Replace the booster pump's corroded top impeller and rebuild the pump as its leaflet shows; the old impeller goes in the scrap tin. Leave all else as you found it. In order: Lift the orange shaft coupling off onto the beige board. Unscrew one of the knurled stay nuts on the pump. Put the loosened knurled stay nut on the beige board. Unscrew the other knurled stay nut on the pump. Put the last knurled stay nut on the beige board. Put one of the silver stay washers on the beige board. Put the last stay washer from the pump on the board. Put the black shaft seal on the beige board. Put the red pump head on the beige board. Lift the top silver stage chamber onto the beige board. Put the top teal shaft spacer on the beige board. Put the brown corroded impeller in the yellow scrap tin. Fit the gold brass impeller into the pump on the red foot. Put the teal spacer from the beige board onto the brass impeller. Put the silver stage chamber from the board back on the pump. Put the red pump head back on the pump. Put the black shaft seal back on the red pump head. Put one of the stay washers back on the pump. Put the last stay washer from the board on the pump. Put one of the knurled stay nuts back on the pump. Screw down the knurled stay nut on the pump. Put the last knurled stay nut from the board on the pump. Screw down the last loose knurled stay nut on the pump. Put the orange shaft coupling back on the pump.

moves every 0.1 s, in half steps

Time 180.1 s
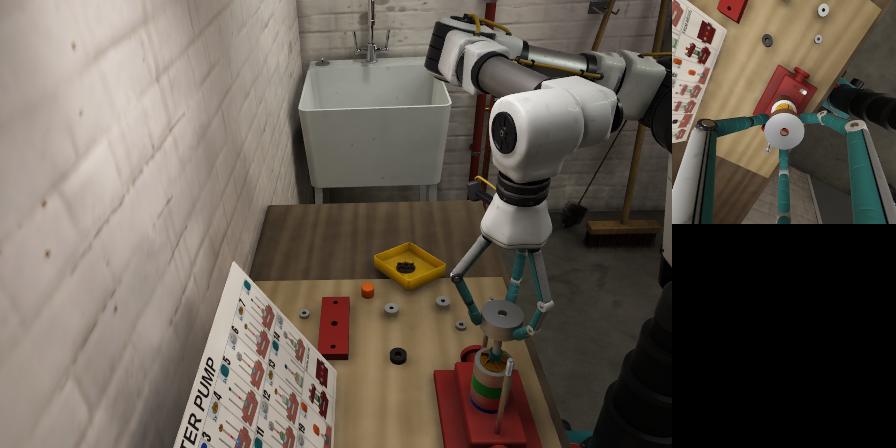C533 R550633394500600500600500496052t500468699i528517699m472516699e548564485

R502528498
R502526498
R502534498
R502548498
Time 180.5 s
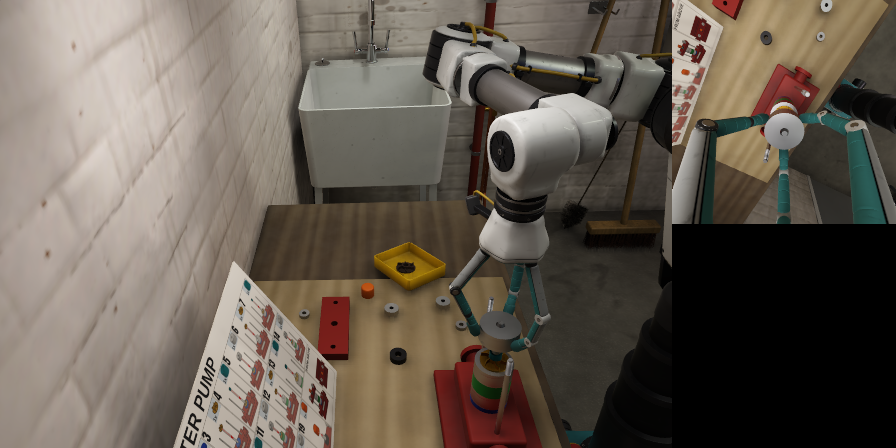C533 R550639394500600500600500496052t500468699i528517699m472516699e547567485

R502558498i484489495m518488495
R500558498
R502548498
R503534496
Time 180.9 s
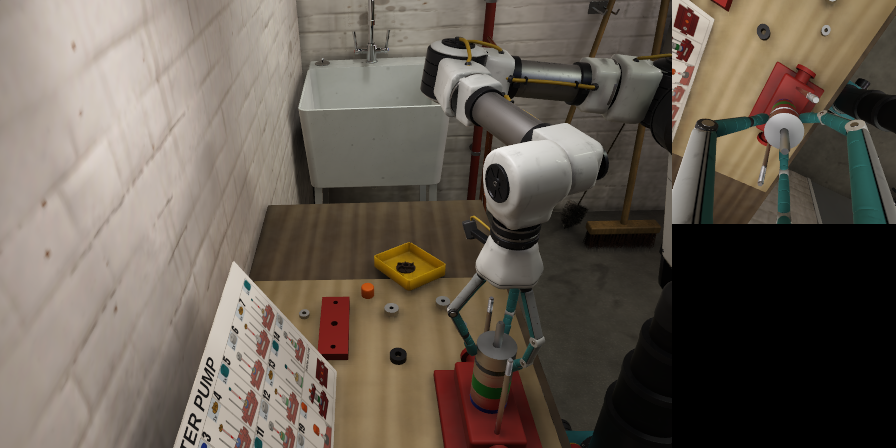C533 R550649394500600500600500496052t500468699i528516699m472516699e546573485

R502518498
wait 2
R502500498t500510498i488492497m513491497
Rt500503499i496497499m504497499
R502498498t500499500i501500500m499500500
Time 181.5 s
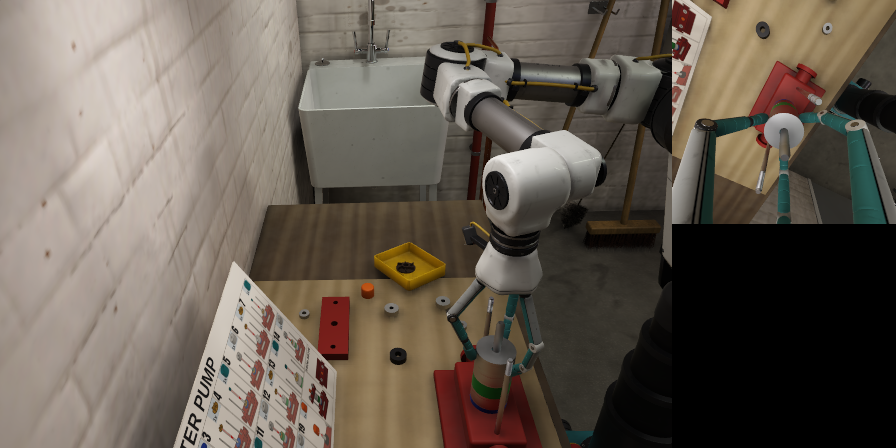C533 R550650394500600500600500496053t500467699i528516699m471516699e546574485

R502492498t500499500i501501500m499501500
R500476498t500499500i501501500m499501500
R500456498t500498500i502501500m498501500
R503426496t500495500i505503500m495503500e506456501
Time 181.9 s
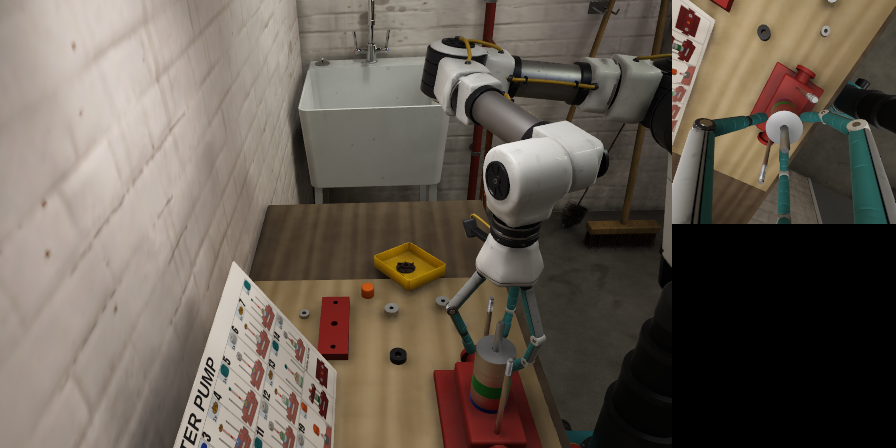C533 R549646394500600500600500496059t500464699i531518699m469518699e546573485

R503406496t500489500i510506500m490506500e510446500
R503406496t500485500i513508500m487508500e511448498
R502420500t500486500i513507500m487507500e510456500
R498442512i508505500e508472513
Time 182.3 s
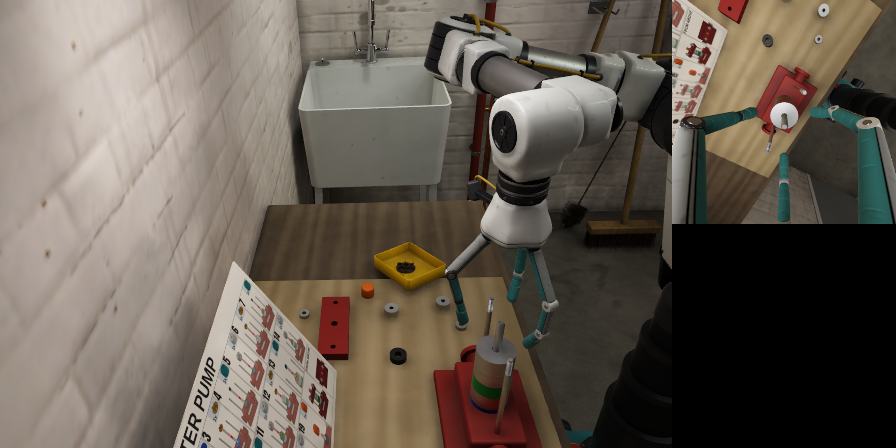C533 R550632394500600500600500496090t500449699i544525699m456526699e548564485

R491458529t500496501
R479462555m499501500
R463458579
R450458597
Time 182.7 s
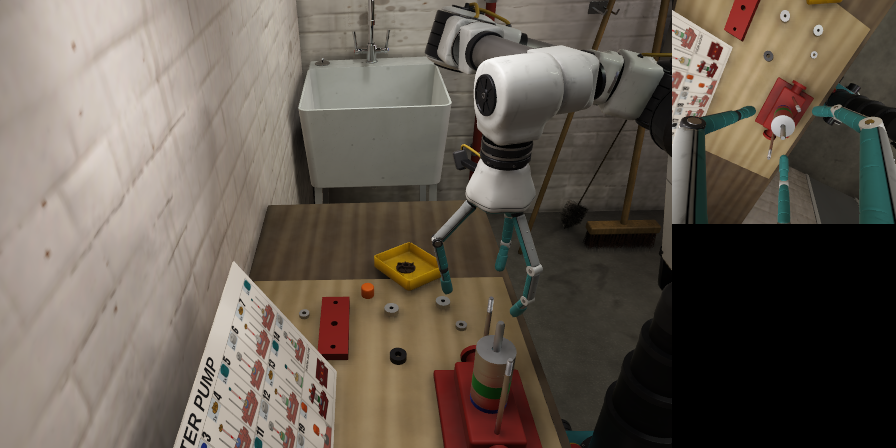C533 R546624402500600500600500496098t500444700i548528699m452528699e550561494

R439460606e520498592
R429468606e522504591
R421476603e523506583
R414490596
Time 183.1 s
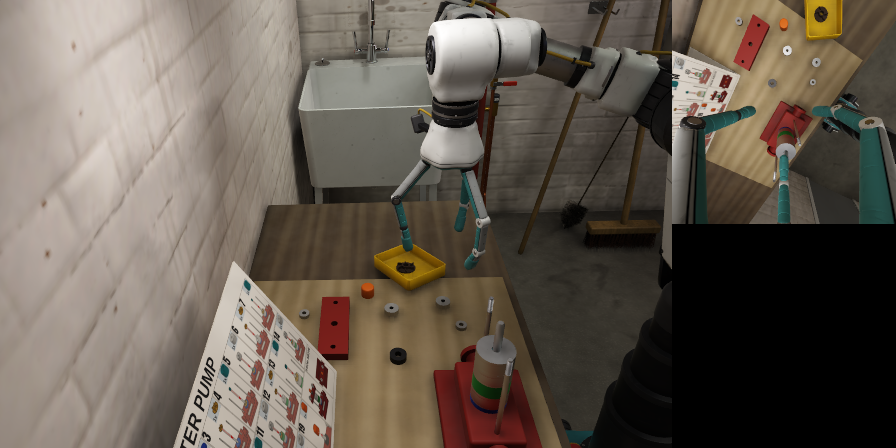C533 R532618423500600499600500496098t500444700i548528699m452528699e553561510

R407502591
R400518583
R399534575
R401554565e501538522
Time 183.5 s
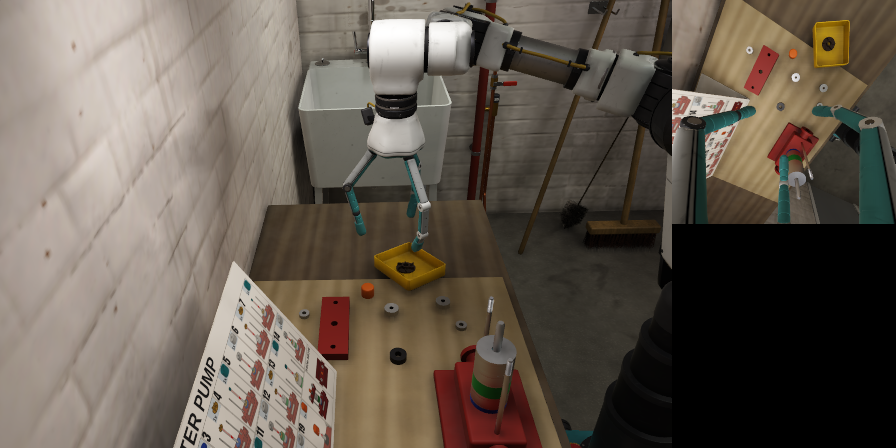C533 R514622438501600499600499496098t500444700i548528699m452528699e555566518

R406570554
R416588543
R426600533
R437612525
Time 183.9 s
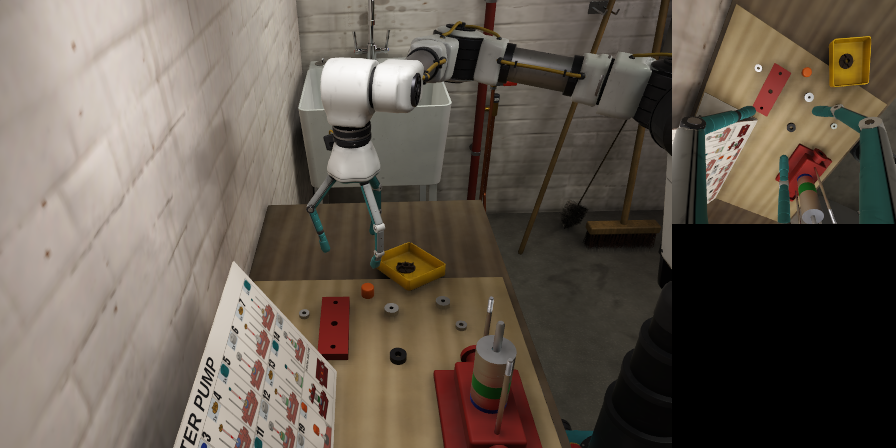C533 R499638447501600500600499496098t500444700i548528699m452528699e554575519

R447620516e493560495
R460626510
R470628507
R481626503
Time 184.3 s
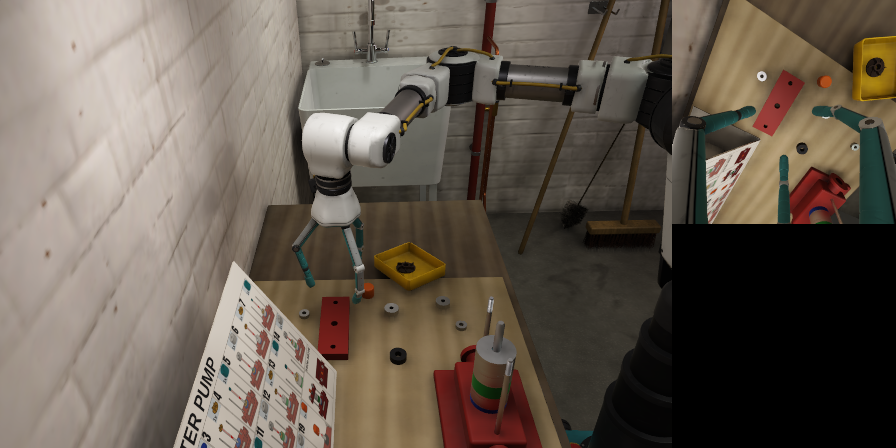C533 R491661449501600500600499496098t500444700i548528699m452528699e552586517

R489620502
R496596499
R500570498e502534498
R502536498
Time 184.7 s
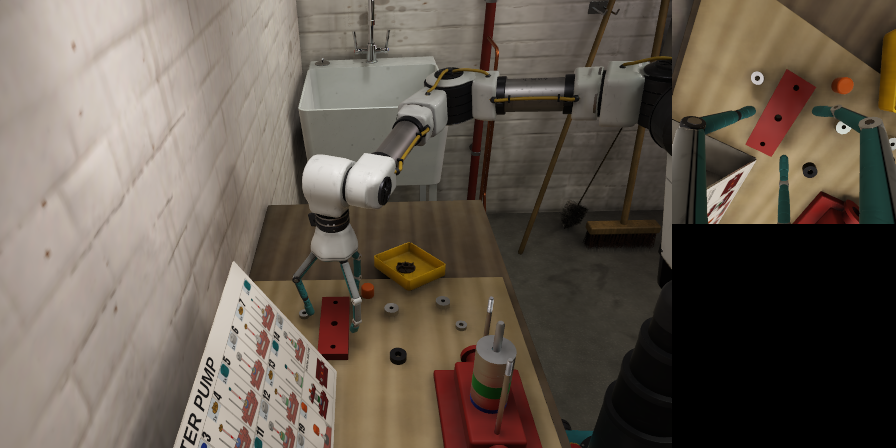C533 R490678449501600500600499496098t500444700i548528699m452528699e552596516

R502514498
hold
hold
R502518498
R500538498
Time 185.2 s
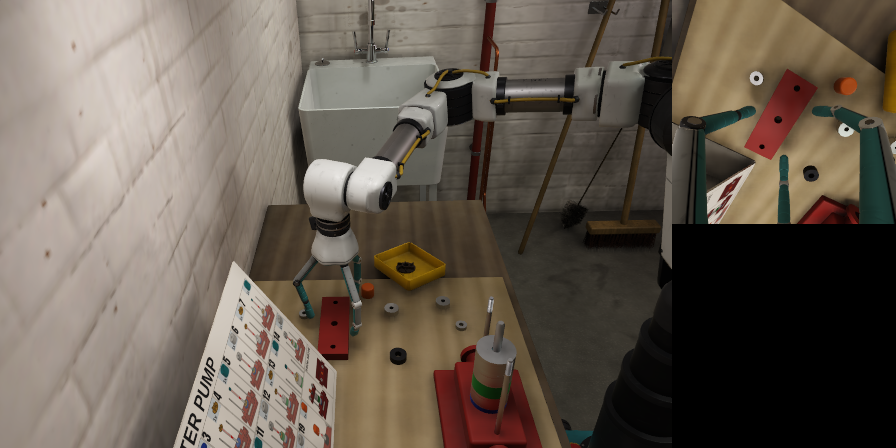C533 R490679449500600500600500496098t500444700i548528699m452528699e552597516

R500548498
R500538498
R503522496
hold
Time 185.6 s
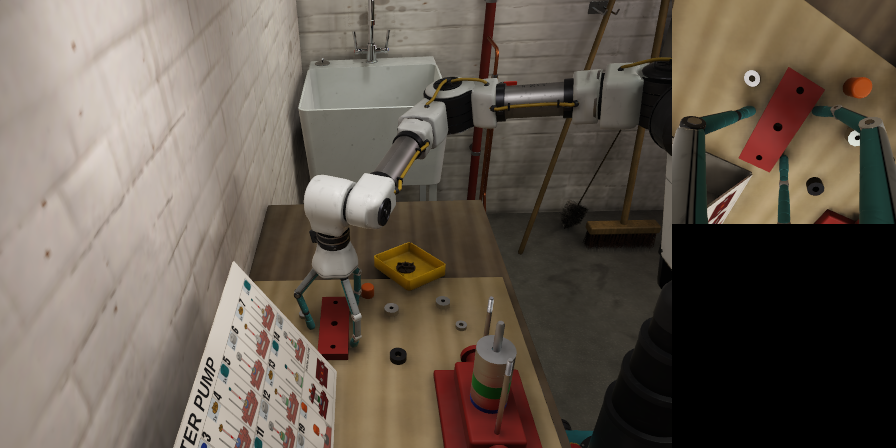C533 R490687449500600500600500496098t500444700i548528699m452528699e553601515

hold
hold
Rt500502500i497498500m503499500
Rt500508500i492495500m507496500
Rt500512500i489494500m510494500
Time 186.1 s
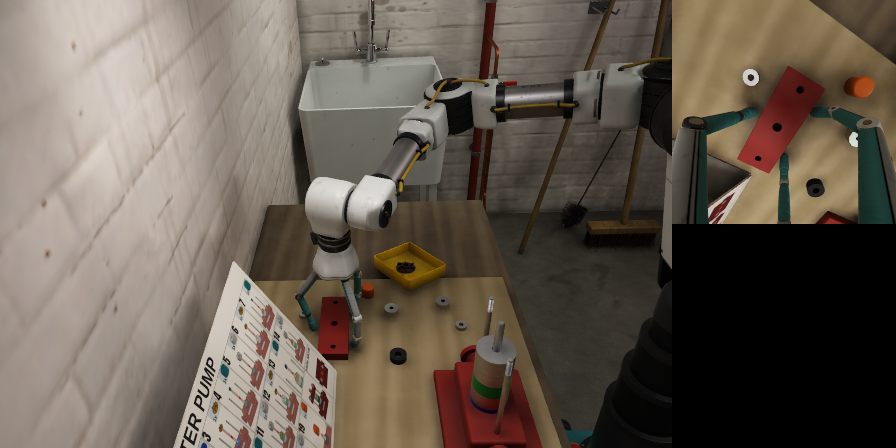C533 R490687449500600500600500496086t500450700i542524699m457525699e553601515

Rt500512500i489494500m510494500
Rt500512500i490494500m510494500
R504498499t500505499i496496499m505496499
R506498499t500516497i485488497m516488497
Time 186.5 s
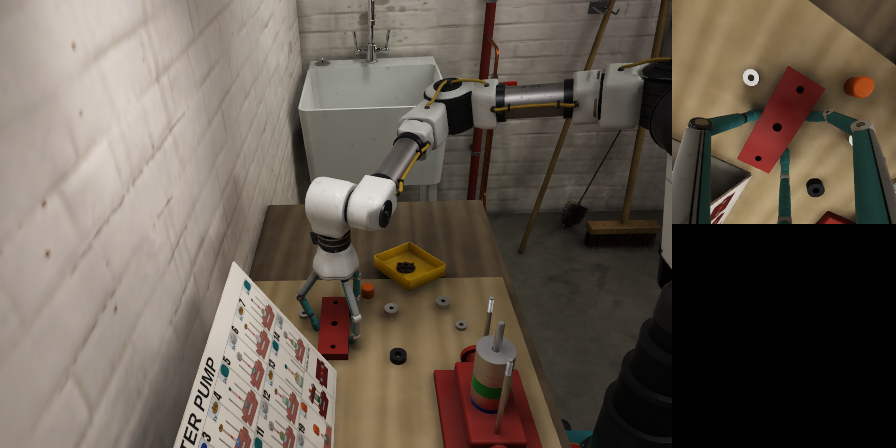C533 R490687449500600500600500496072t500455700i534522699m465522699e553601515

Rt500527493i473480492m527481492
R506496499t500532492i472479491m527480491
R506496499t500534492i483480493m516480494
R507496497t500531494i493479496m506480496
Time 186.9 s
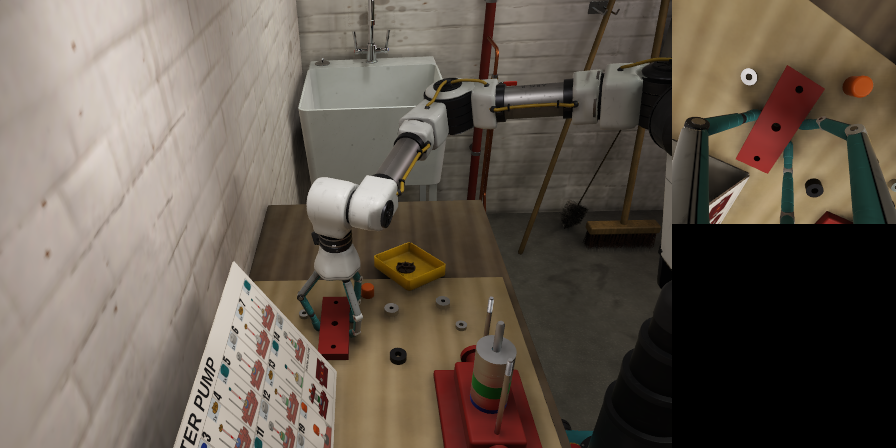C533 R491687449500600500600500496053t500455699i519519696m481519696e553601516

R507496497i496477496m504478496
Ri497476496m503477496
hold
Ri498476496m501477497
Ri499476496m500477497
Ri501475497m499476497
Ri502475497m498476497
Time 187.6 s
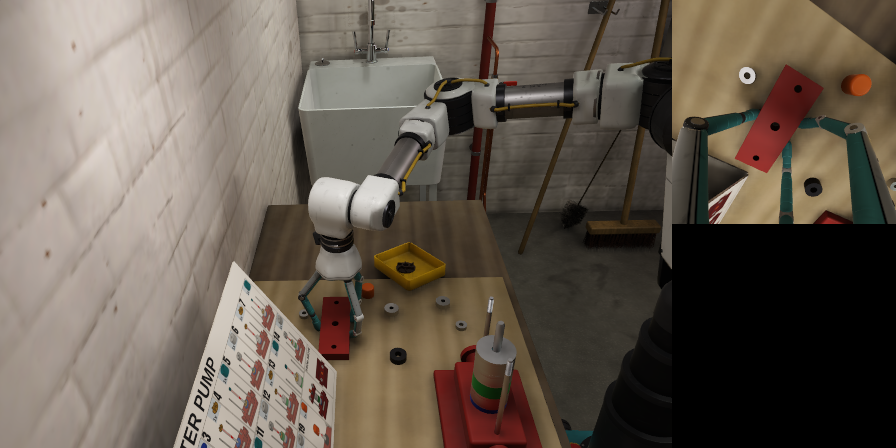C533 R491687449500600500600500496054t500453699i520518697m480517697e553601516

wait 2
R500494498m497477497
R502490498
R502476498
R502458498
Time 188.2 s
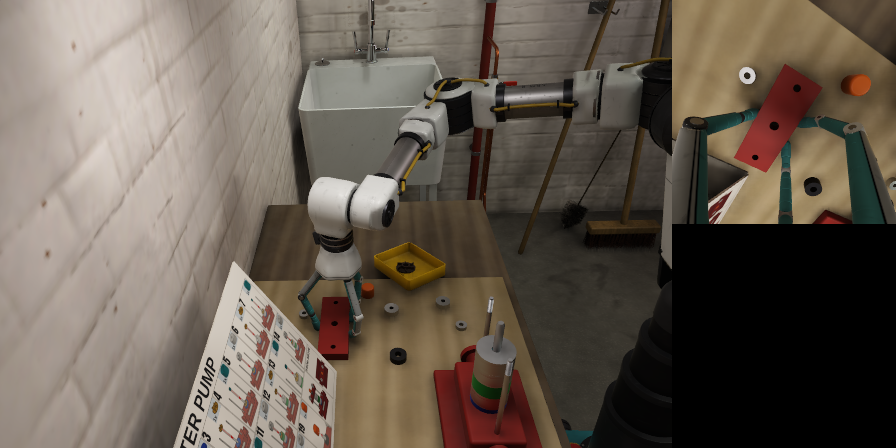C533 R492687449501600500600499496054t500451699i520516697m479516697e553601516

R502422498e499462508
R505392497e498444510
R511362496e500434512
R517352495e502432512
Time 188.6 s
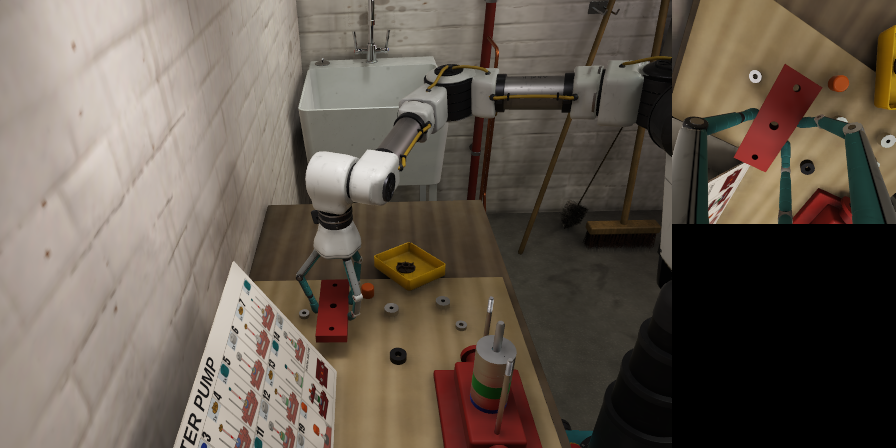C533 R492672449501600500600499496054t500451699i520516697m479516697e553593518

R530352491e504434513
R541358486e506436513
R554366480e508436511
R565372476e510440512
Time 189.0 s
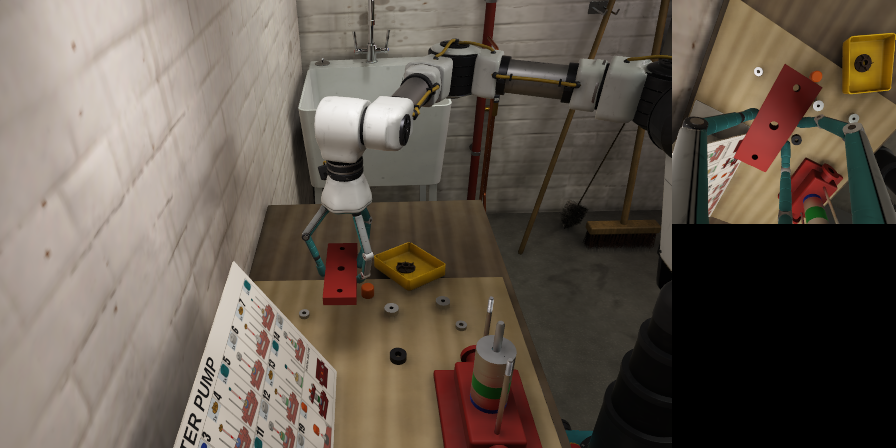C533 R498648447500600500600500496054t500451699i520516697m479515697e554581520

R576380469e509440506
R585390461e508446501
R591402452e505446493
R598414441e502448484
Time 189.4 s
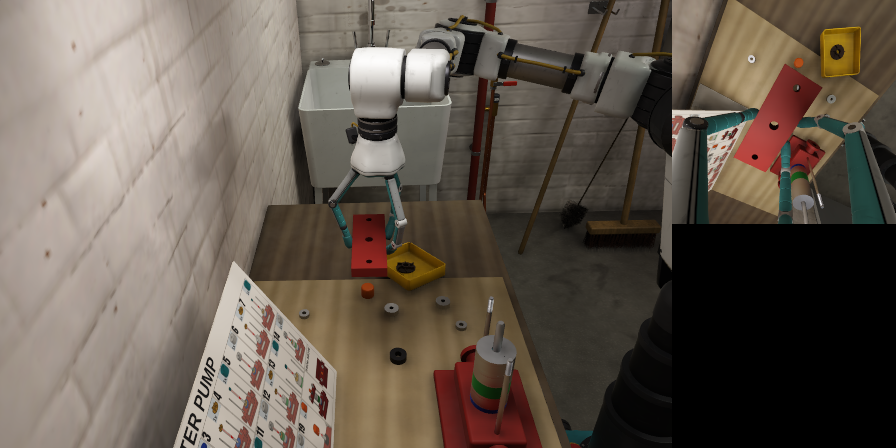C533 R511630441500600500600500496054t500451699i520516697m479515697e555571521

R602428431e501454480
R603438423e495460467
R601452415e491466456
R600464408e489464444
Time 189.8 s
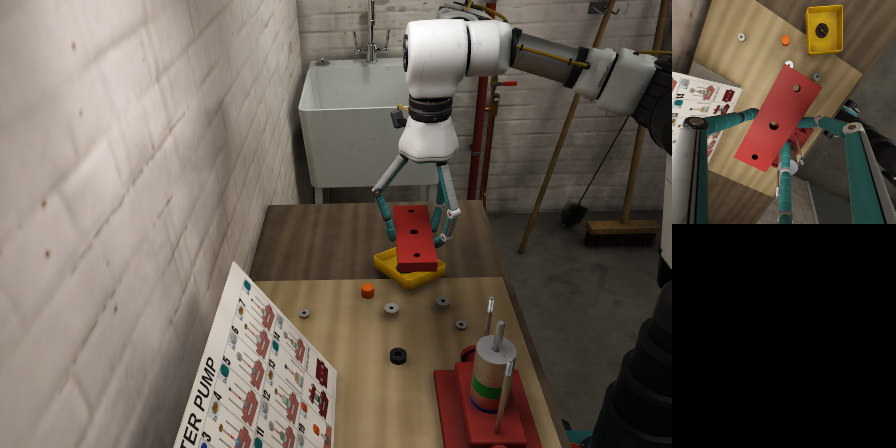C533 R529619429500600500600500496054t500451699i520516697m479515697e554563515

R595478400e486468433
R590488395e484474421
R582502389e482484410
R574516388e483492404
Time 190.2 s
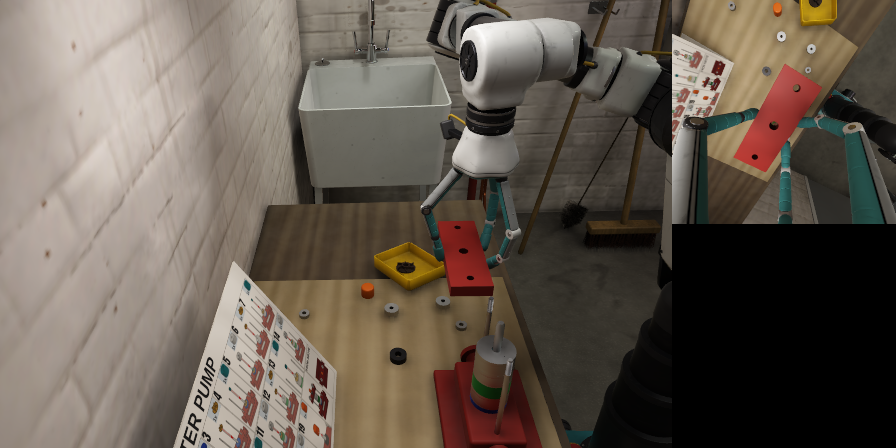C533 R545618411500600500600500496054t500451699i520516697m479515697e551559500

R561530396e484504408
R547540410e488510423
R527542442e490520450
R513538472e493518479
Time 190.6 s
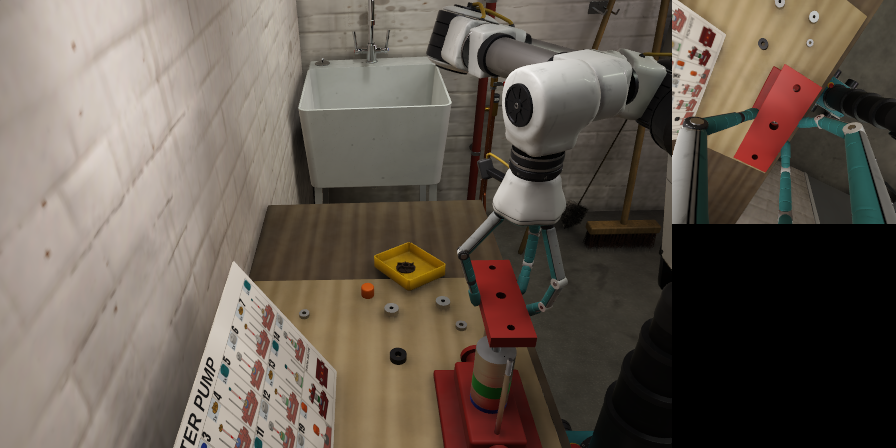C533 R554626394501600500600499496054t500451699i520516697m479515697e549560485

R505524493
hold
hold
hold
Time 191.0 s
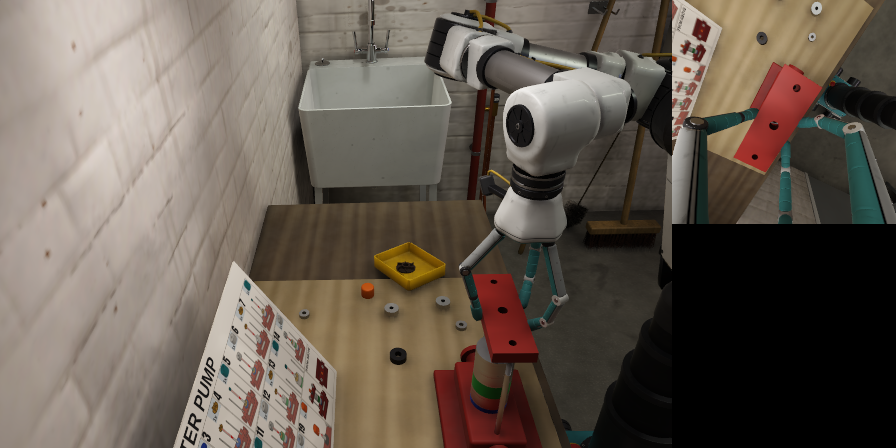C533 R554630394501600500600499496054t500451699i520516697m479515697e548562485

hold
hold
R503496496500498502500
R503500496
R503506496
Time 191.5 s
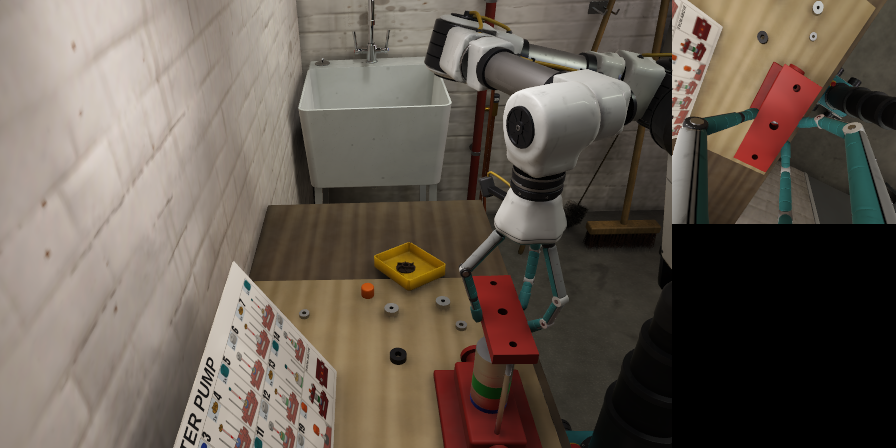C533 R554631393501600500600499497054t500451699i520516697m479515697e548562485

R503510496t500535493i503477497
R502516498502500502500
R502524498
R502530498
